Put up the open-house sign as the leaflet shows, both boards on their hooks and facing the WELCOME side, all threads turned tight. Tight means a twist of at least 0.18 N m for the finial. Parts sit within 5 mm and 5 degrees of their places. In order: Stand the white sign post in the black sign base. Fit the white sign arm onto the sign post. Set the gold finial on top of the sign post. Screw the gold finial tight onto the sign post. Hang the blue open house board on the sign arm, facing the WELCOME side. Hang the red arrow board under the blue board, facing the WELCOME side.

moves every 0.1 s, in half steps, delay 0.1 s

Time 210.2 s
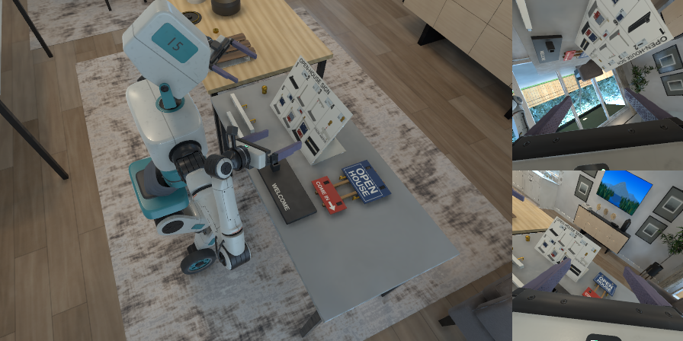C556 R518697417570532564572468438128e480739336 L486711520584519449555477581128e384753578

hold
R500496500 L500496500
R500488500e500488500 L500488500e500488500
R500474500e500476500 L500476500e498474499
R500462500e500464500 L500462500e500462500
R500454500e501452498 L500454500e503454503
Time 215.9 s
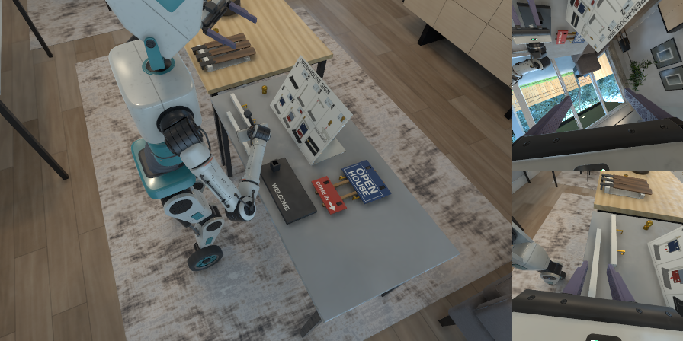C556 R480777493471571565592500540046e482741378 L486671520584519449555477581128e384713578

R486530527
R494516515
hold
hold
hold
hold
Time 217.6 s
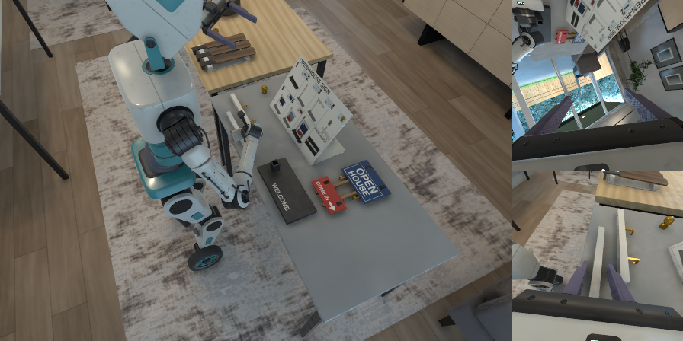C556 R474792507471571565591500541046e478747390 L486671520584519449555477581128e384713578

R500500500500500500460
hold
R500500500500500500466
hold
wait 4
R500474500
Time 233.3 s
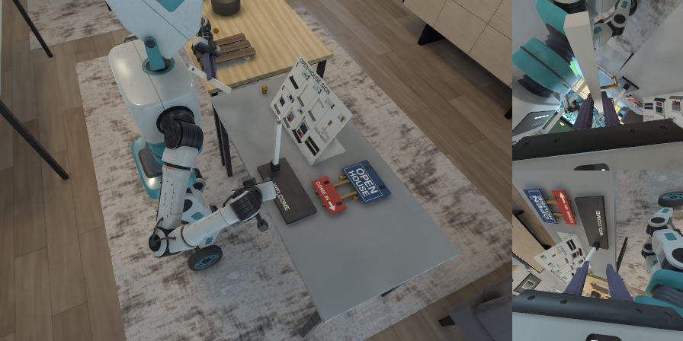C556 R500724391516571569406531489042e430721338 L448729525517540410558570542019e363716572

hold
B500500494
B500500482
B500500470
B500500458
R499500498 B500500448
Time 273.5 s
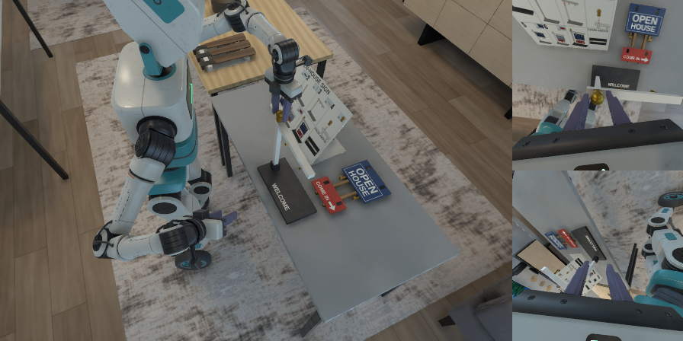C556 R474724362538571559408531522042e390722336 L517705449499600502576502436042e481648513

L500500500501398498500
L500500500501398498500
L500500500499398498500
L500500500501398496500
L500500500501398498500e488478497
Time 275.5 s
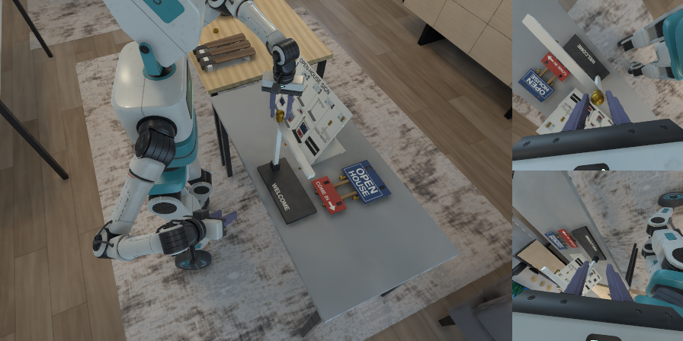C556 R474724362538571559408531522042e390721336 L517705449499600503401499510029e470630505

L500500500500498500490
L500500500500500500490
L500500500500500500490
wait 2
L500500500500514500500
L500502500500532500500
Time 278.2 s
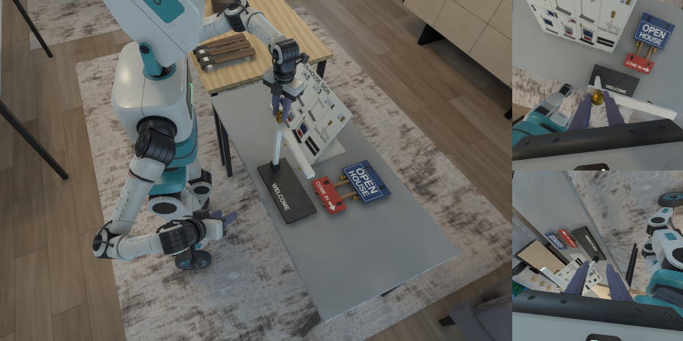C556 R474724362538571559408531522042e390722336 L517705449499600502563502422029e482650513

L498500499499608502500e504510501
L500500500499608502500
L500500500501608502500
L500500500501608502500
L500500500499610502500
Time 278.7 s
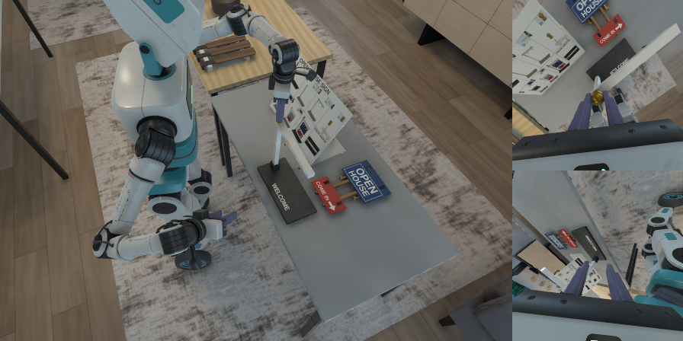C556 R474724362538571559408531522042e390722336 L517705449499600502466502406029e483653513

L500500500499602502500
L500500500501562502500
L500500500502522501500
hold
hold
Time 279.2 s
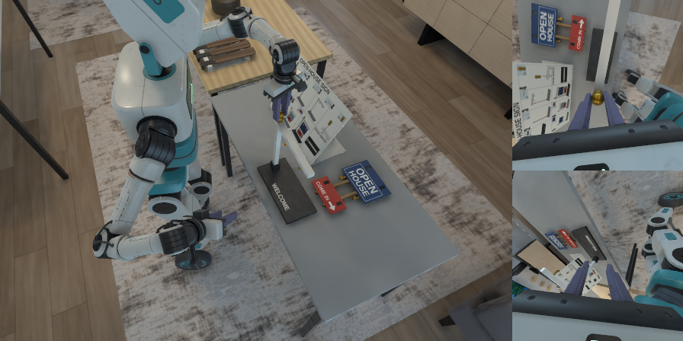C556 R474724362538571559408531522042e390722336 L517705449499600503426501433029e484655512

L501500502500500500513
L501500502500498500500
L502500501501496498500
L502500501501486498500
L500500500501452498500e495486503
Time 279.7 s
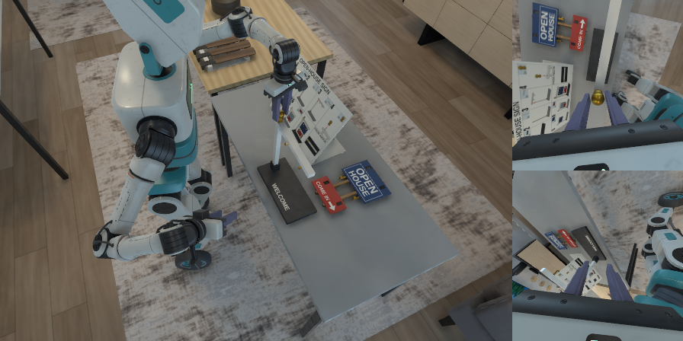C556 R474724362538571559408531522042e390722336 L518705449499600502429501429042e484655513

L500500500501416498500
L500498500501398498500
L500500500501396498500
L500500500499396498500
L500500500499396498500
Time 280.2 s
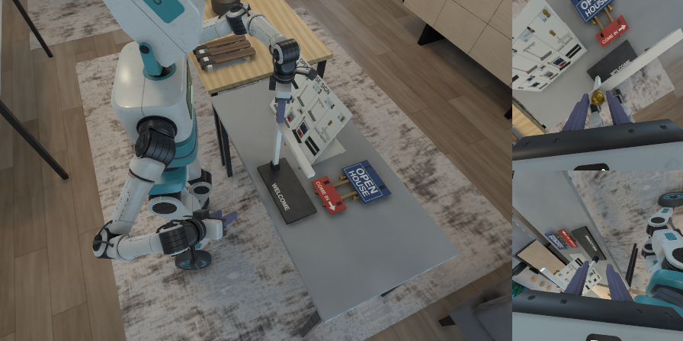C556 R474724362538571559408531522042e390721336 L518705449499600502511502401042e483651513

L500500500501394498500
L500500500501394498500
L500500500501396498500
L500500500501396498500
L500500500501396498500e492480500
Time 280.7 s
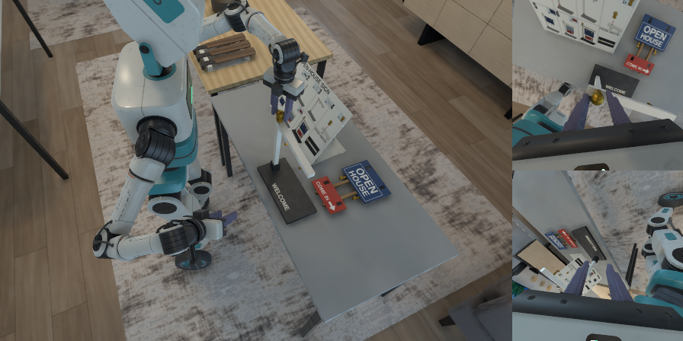C556 R474724362538571559408531522042e390721336 L518705449499600502589502455042e482648513

L500500500501396498500
L500500500501396496500
L500500500501396496500
L500500500499396498500
L500500500499396498500
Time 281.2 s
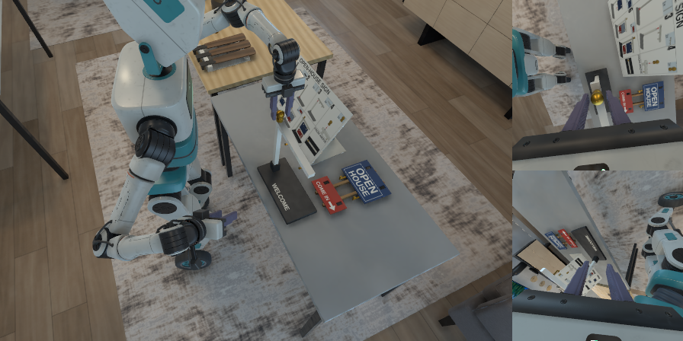C556 R474724362538571559408531522042e390721337 L518706449500600502587499550042e480644512

L500500500501396498500
L500500500501396498500e488478492
L500500500501394498500
L500498500501394498500
L500500500501396498500
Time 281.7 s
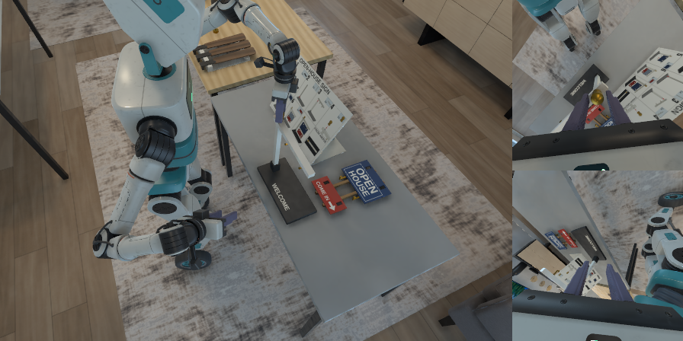C556 R474724362538571559408531522042e390722336 L518705449499600502505498600042e477638511

L500500500501396496500
L500500500501396496500
L500500500501396498500
L500500500501396498500e483476487
L500500500501396498460
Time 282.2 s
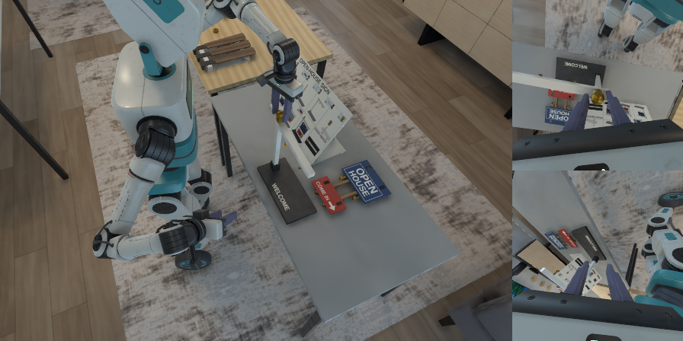C556 R474724362538571559408531522042e390721336 L518706449500600502419498559042e473633508

L498500499501396498460
L500500500501404498460
L500500500501440498500
L500500500500478500500
L500500500500496500471
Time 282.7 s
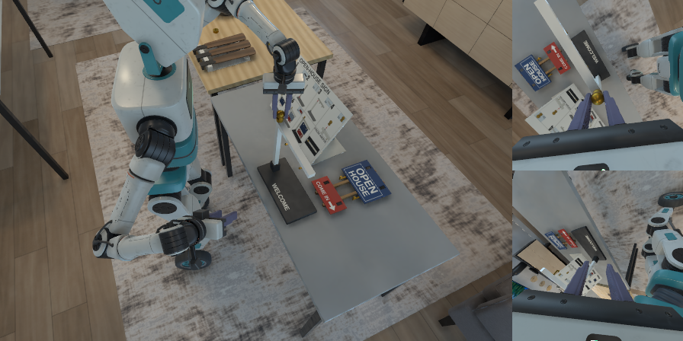C556 R474724362538571559408531522042e390721337 L518706449499600502400500496029e470629505

hold
hold
hold
L500500500500514500500
L500502500500534500500
L500502500499564502500
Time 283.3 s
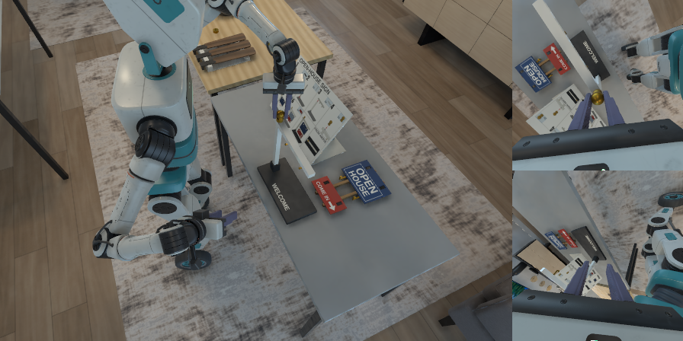C556 R474724362538571559408531522042e390721337 L517706449500600502401499514029e471630506

L500502500499592502500
L500502500499606502500
L500502500499610504500
L502502501499610504500
L500502500499608502500e510516509
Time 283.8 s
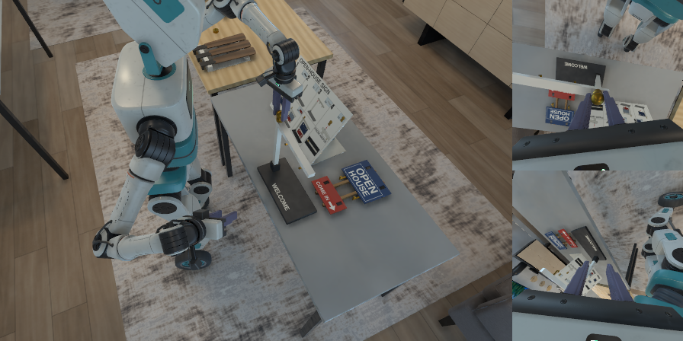C556 R474724362538571559408531522042e390721337 L518706449500600502450498587029e475636510

L500502500499608502500
L500502500501608502500
L501502502501608502500
L499502502499610502500
L500502500501610502500
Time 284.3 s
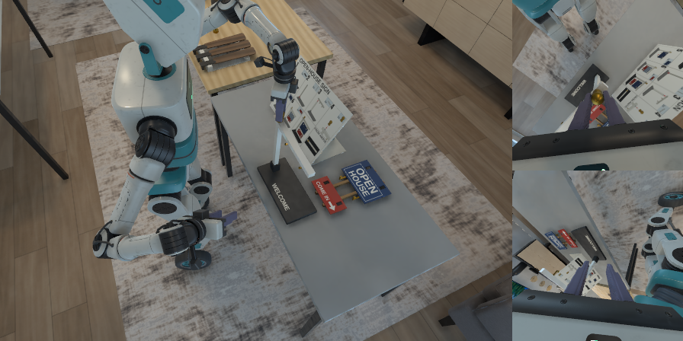C556 R474724362538571559408531522042e390722336 L518706449500600501548499588029e478641512

L500502500501608502500
L500502500501608502500
L500502500499608502500
L502500501499608502500e506512502
L502500501499610502500
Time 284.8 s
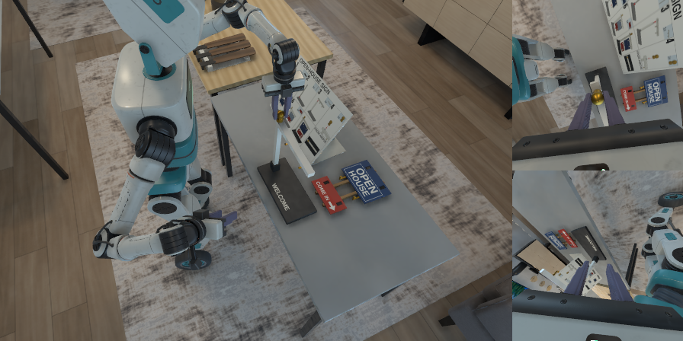C556 R474724362538571559408531522042e390722336 L517706449499600502600500504029e481646513

L500500500499610502500
L500500500499608502500
L500500500499608502500
L500500500499610502500
L500500500501610502500
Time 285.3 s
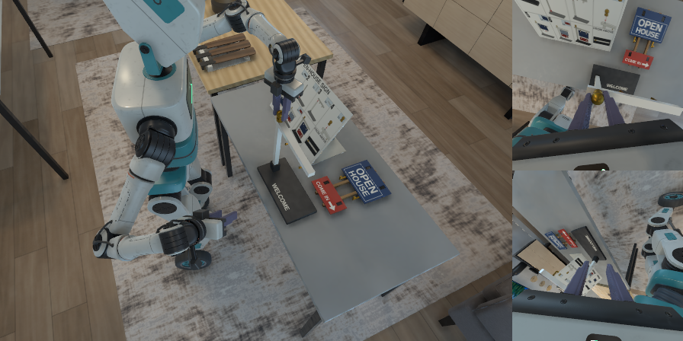C556 R474724362538571559408531522042e390721336 L518706449499600502555502416029e482651513

L500500500501606502500
L500500500499594502500
L500500500499580502500
L498500499502568501500
L499500498500560500500
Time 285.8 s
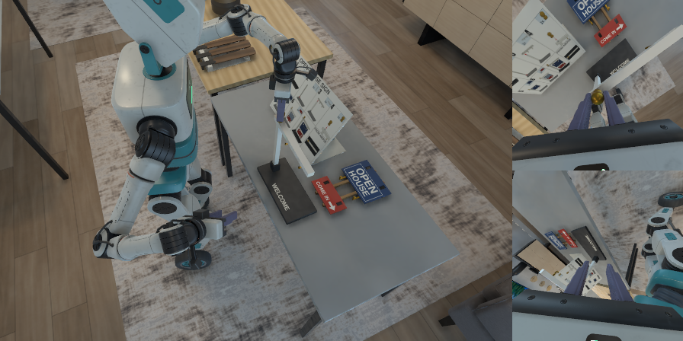C556 R474724362538571559408531522042e390721336 L518706450499600502476502403029e484654513

L499500498499550502500e501500498
L500500500499540502500
L500500500500524500500
hold
hold
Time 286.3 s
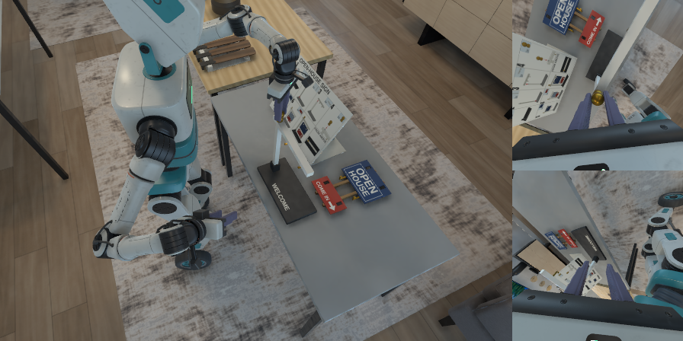C556 R474724362538571559408531522042e390721336 L518706450499600502449502414029e484654513

hold
L501500498500500500513
hold
L499500498500496500500
L499500498500488500500
L500500500500462500500
L500500500500434500460
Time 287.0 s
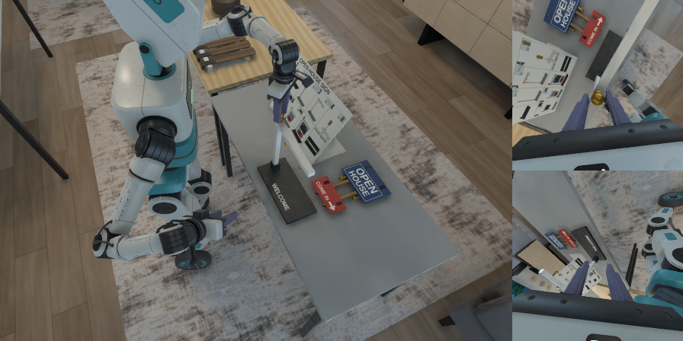C556 R474724362538571559408531522042e390721336 L517706449499600502456502410042e484654513

L500500500501420498460
L500500500501424498460
L500500500500452500500
L500500500500484500471
hold
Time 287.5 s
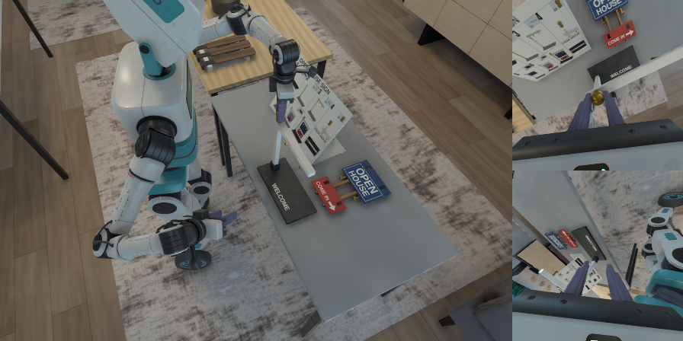C556 R474724362538571559408531522042e390721336 L517706449499600502512503401029e483652512

hold
hold
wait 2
L500500500500512500500
L500500500500526500500
L501500498500534500500
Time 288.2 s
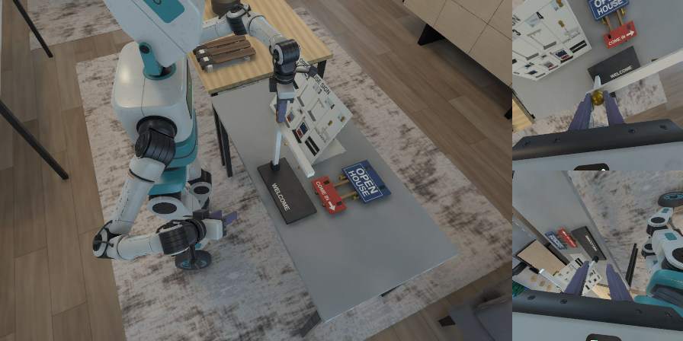C556 R474724362538571559408531522042e390721336 L517706449499600503506503400029e483653513

L501500498499538502500
L501500498499536502500
L501500498498530499500
L500500500498524499500
L500500500500520500500
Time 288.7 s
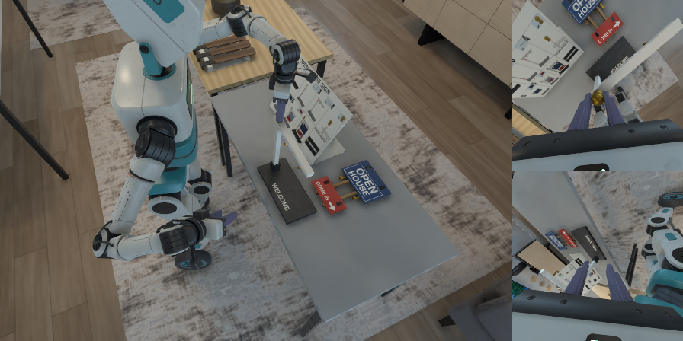C556 R474724362538571559408531522042e390721336 L517706449499600502474502403029e484654513

hold
L498500499500506500500
hold
L500500500
hold
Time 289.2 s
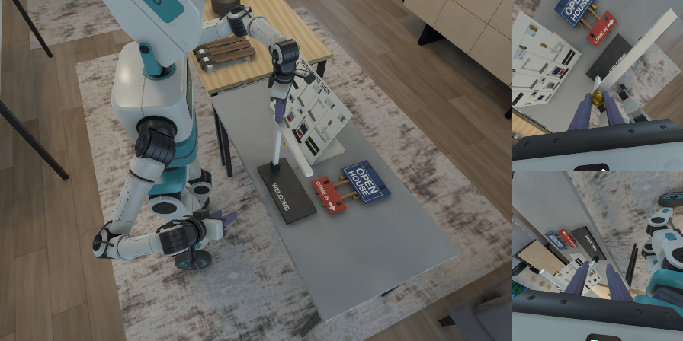C556 R474724362538571559408531522042e390721336 L517706449499600502469502405029e484654513

L501500498499514502500
L501500498499528502500
L500500500500536500500
L500500500500538500500
L500500500500534500500
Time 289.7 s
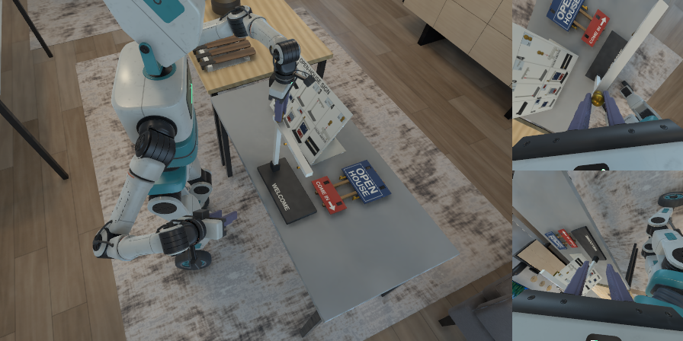C556 R474724362538571559408531522042e390721336 L517706449499600502451502413029e484655513

L501500498500530500500
L499500498500524500500
L498500499499520502500
hold
L500500500500504500500
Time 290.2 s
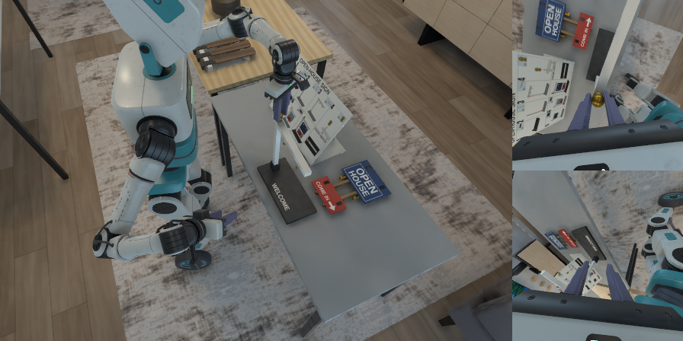C556 R474724362538571559408531522042e390721336 L517706449499600502433501426029e484655512

hold
L500500500500502500500
L500500500500502500513
hold
L501498498500500500500
L501498498500498500500
L500500500500488500500
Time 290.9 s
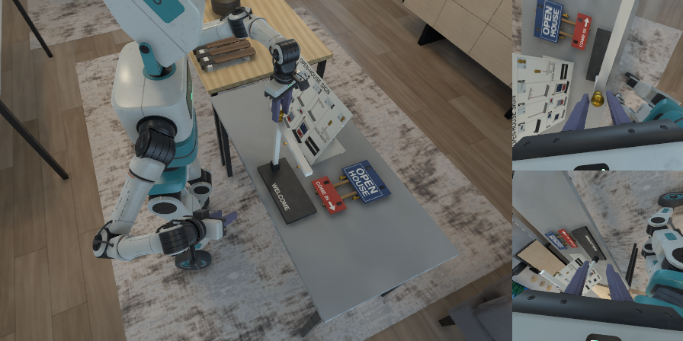C556 R474724362538571559408531522042e390721336 L517705449499600502433501426042e484655512

L501500502501450498500e495486503
L501500502501412498460
L500498500501394498460
L500500500501398498460
L501500498501436498466
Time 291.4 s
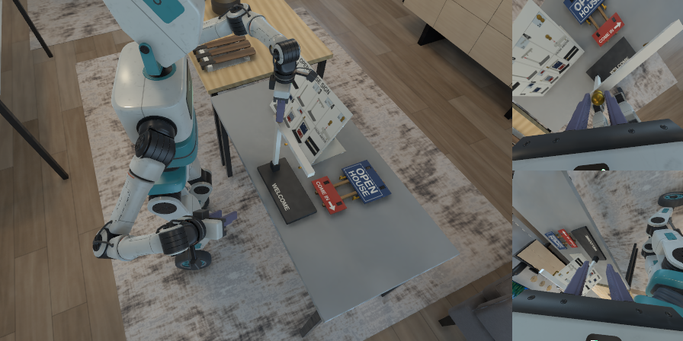C556 R474724362538571559408531522042e390722336 L517705449499600502501502400029e483652513

hold
hold
hold
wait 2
L500500500498512499500
L500500500498526499500
